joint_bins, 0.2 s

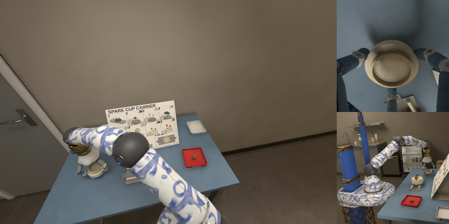R joints -47 49 12 64 -9 67 110, 411 474 49, 0 0 -100, 62 -78 0, 83, tips 0 -52 147, 43 23 146, -43 23 146. Torso joints 490. Base. Camera 26 139 678, 79 -11 -60, -14 -99 0

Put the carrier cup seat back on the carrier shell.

128 127 128 127 128 129 128 123 128 128 128 128 128 128 128 128 128 128 128 128 128
